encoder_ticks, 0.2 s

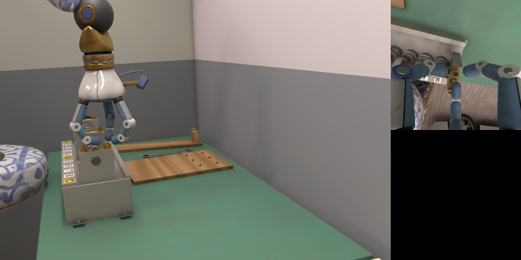R joints 70 15 39 118 -12 50 81, 368 -218 156, 1 0 -100, -27 -96 0, 27, tips 0 -22 133, 19 10 132, -18 11 132. Torso joints 458. Base. Camera 306 -1027 353, 29 93 -22, 95 -30 -4
2842,2214,2489,3395,1913,2620,2972,27,0,-22,133,19,10,132,-18,11,132,458,0,0,2048

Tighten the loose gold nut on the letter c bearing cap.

2857,2176,2494,3375,1949,2668,2938,57,0,-36,139,34,19,140,-34,20,140,458,0,0,2048
